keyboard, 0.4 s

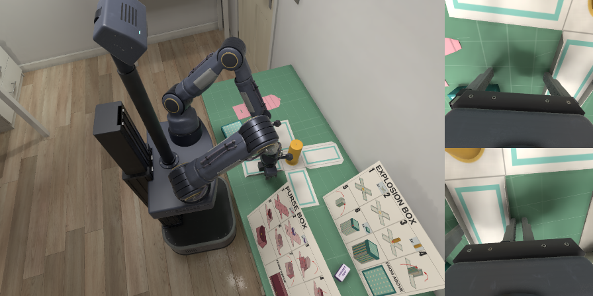R 138 1140 553, 1 100 -6, 17 -6 -98, 13. L 108 1137 731, -1 100 5, 17 5 -98, 109. Base. Camera 1154, -5 85 53, 100 6 0

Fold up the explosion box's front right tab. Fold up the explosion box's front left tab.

R> a6 w35 L> a5 r1 w34 x1
